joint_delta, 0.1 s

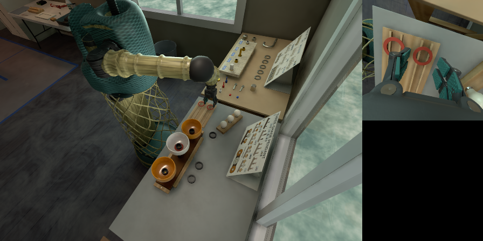R joints 96 -5 45 102 -95 -44 22, 530 180 72, 1 0 -100, 100 -10 1, 64. Torso joints 832. Base. Camera 828 -752 1144, -33 51 -80, 90 43 -10

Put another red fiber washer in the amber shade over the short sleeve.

R485493488485491509502500 B500500500
